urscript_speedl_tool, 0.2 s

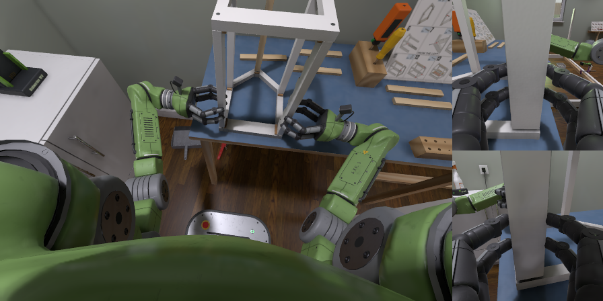R 189 444 336, -94 -1 34, 34 0 94, 39, tips 19 -28 146, 18 28 146, -18 28 146, -18 -28 146. L -14 441 367, 99 1 -15, -15 1 -99, 34, tips 18 26 146, 18 -24 146, -18 -28 146, -18 26 146. Base. Camera 550, 0 90 44, 100 0 0

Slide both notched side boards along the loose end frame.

speedl(in_tool([0.002, 0.001, -0.004, 0.00, 0.00, 0.00]), a=5) # right
rq_move(206) # right
set_thumb([0.000, 0.000, 0.000]) # right
set_index([0.000, 0.000, 0.000]) # right
set_middle([0.000, 0.000, 0.000]) # right
set_ring([0.000, 0.000, 0.000]) # right
speedl(in_tool([0.001, 0.001, -0.009, 0.00, 0.00, 0.00]), a=5) # left
rq_move(217) # left
set_thumb([0.000, 0.000, 0.000]) # left
set_index([0.000, 0.000, 0.000]) # left
set_middle([0.000, 0.000, 0.000]) # left
set_ring([0.000, 0.000, 0.000]) # left
set_base([0.000, 0.000, 0.00])
